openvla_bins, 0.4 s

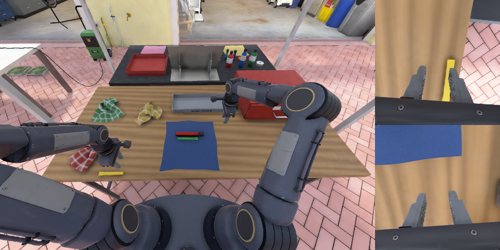R 215 -36 794, 0 62 79, 0 -79 62, 35. L -319 171 646, 0 62 78, 1 78 -62, 35. Base. Head 0 52. Camera 693, 0 -62 -78

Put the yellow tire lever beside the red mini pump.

128 128 128 128 128 128 80 91 153 129 128 128 128 80 128 128 128 128 128
